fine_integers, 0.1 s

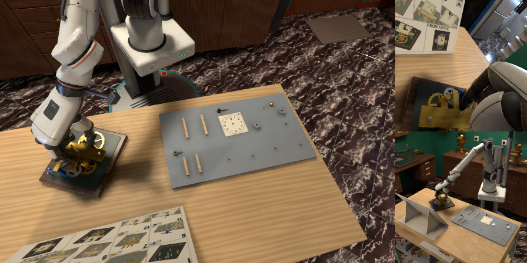R 475 -420 69, 0 -2 -100, 29 -96 2, 28, tips 22 33 177, 21 100 178, 9 64 89, -14 61 80, -32 59 72. Base. Camera 870 -300 661, -38 30 -87, 55 83 5
47527,-42027,6868,30835,4559,-4,2777,2179,3303,17678,2051,9972,17817,929,6448,8886,-1394,6124,7966,-3173,5949,7236,0,0,0

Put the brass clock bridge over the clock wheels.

47496,-42012,7175,30833,4563,-5,2779,2181,3238,17685,2048,9962,17818,929,6413,8924,-1420,6136,7962,-3122,5944,7233,-4,1,0
